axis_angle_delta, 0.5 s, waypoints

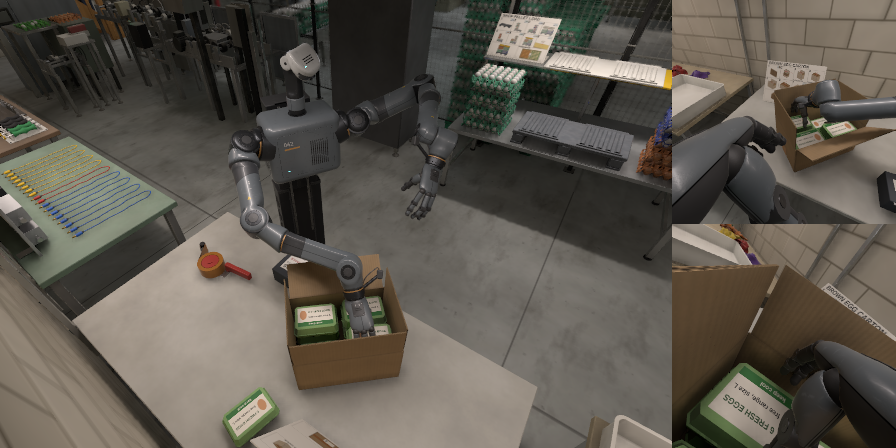R 745 -48 170, 8 9 -99, 96 -27 5, 92, tips 17 -16 120, 28 94 125, 6 91 125, -17 93 121. L 478 228 410, -28 -47 -84, -94 32 13, 96, tips 17 13 122, 29 -105 124, 6 -107 125, -18 -107 121. Base. Camera 1227 -320 1154, -68 26 -68, 39 92 -4

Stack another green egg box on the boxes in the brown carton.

right position: -5.0 -1.7 10.3; rotation: -0.07 0.99 0.11 7.4; gripper: 9.6; thumb: 0.0 -1.8 -1.1; index: 0.3 2.2 -0.8; middle: 0.0 3.0 -0.9; ring: -0.3 2.6 -0.8
left position: 0.0 0.0 0.0; thumb: 0.0 0.0 0.1; index: 0.1 -0.2 0.0; middle: 0.0 0.0 0.0; ring: 0.0 0.0 0.0
base: 0.0 0.0 0.0
